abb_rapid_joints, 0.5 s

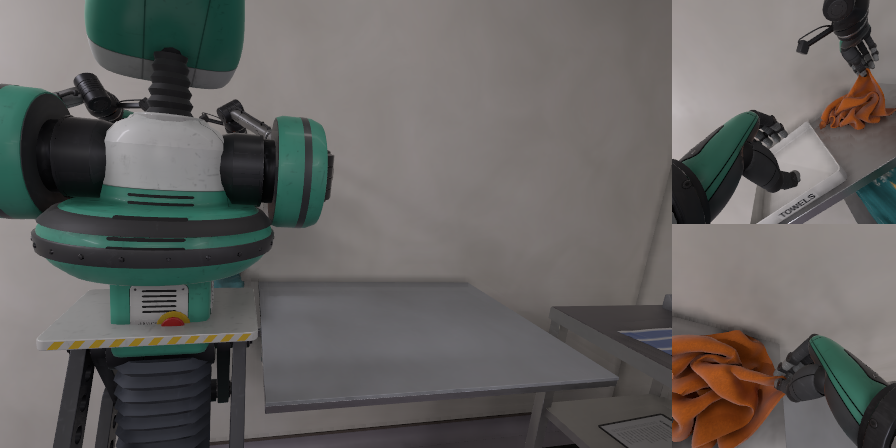R joints 95 11 -67 51 42 -92 58, 671 -117 1264, 3 -3 -100, 89 -45 4, 0, tips 14 37 125, 22 50 126, 1 51 126, -13 47 121, -28 49 109. L joints 78 62 -52 130 49 -76 54, 489 164 1320, 48 -7 -88, -87 13 -48, 56, tips 15 -12 124, 21 -82 125, 4 -82 125, -13 -83 122, -28 -85 109. Torso joints 390. Base. Camera -638 -104 1354, 95 -26 -19, -25 -96 9
T_ROB_R: MoveAbsJ [94.8,10.7,-67.4,50.9,42.2,-91.8,58.3], vmax, fine, tool0;
T_ROB_R: g_MoveTo 0.0;
T_ROB_R: Set_thumb [14.0,37.0,124.7];
T_ROB_R: Set_index [21.8,50.4,125.7];
T_ROB_R: Set_middle [1.3,50.6,126.2];
T_ROB_R: Set_ring [-12.8,46.7,121.1];
T_ROB_R: Set_little [-27.9,49.4,108.7];
T_ROB_L: MoveAbsJ [78.2,62.4,-51.6,129.7,48.7,-75.8,54.4], vmax, fine, tool0;
T_ROB_L: g_MoveTo 55.6;
T_ROB_L: Set_thumb [14.5,-11.6,124.4];
T_ROB_L: Set_index [21.1,-82.1,125.3];
T_ROB_L: Set_middle [3.9,-82.2,125.2];
T_ROB_L: Set_ring [-12.8,-82.7,121.7];
T_ROB_L: Set_little [-27.6,-84.6,109.0];
Set_torso [389.6];
Set_base [0.0,0.0,0.0];

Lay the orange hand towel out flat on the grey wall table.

T_ROB_R: MoveAbsJ [95.1,13.1,-66.9,54.6,42.0,-92.5,57.6], vmax, fine, tool0;
T_ROB_R: Set_thumb [19.6,72.0,107.1];
T_ROB_R: Set_index [18.7,30.6,115.9];
T_ROB_R: Set_middle [4.4,39.4,120.4];
T_ROB_R: Set_little [-27.8,49.9,108.7];
T_ROB_L: g_MoveTo 55.9;
T_ROB_L: Set_thumb [14.7,-12.1,124.4];
T_ROB_L: Set_index [21.0,-81.6,125.3];
T_ROB_L: Set_middle [4.0,-81.7,125.3];
T_ROB_L: Set_ring [-12.7,-82.2,121.7];
T_ROB_L: Set_little [-27.7,-85.2,108.7];
